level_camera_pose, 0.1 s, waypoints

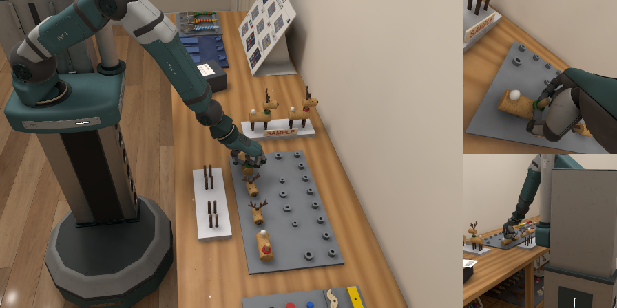R 70 849 796, 1 100 0, 98 -1 -20, 9, tips 17 29 106, 18 62 108, 6 45 65. Base. Camera 1707, 1 71 71, 100 -2 0
R517712449501600500598499480009t500500500i500500500m500500500 B500500500

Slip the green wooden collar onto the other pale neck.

R517712449501600501598499480010t500499500i500501500 B499500500
